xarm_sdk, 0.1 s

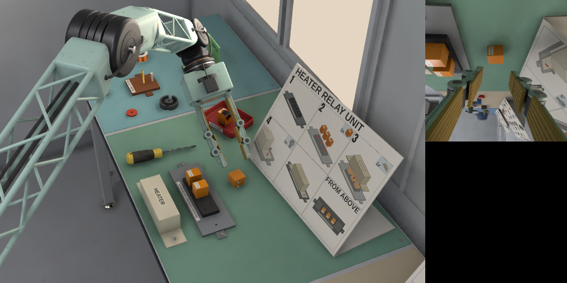R 529 -745 84, -76 -7 -64, -1 -99 12, 54. Base. Camera -566 -240 1206, 69 -28 -67, -38 -93 0
arm.set_servo_cartesian([529.1, -745.4, 84.0, 169.3, 49.1, -8.6])
arm.set_gripper_position(261)
base.move(0.0, 0.0, 0.0)

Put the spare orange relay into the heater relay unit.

arm.set_servo_cartesian([533.6, -744.0, 82.3, 175.5, 61.7, 3.2])
arm.set_gripper_position(246)
base.move(0.1, 0.1, 0.0)
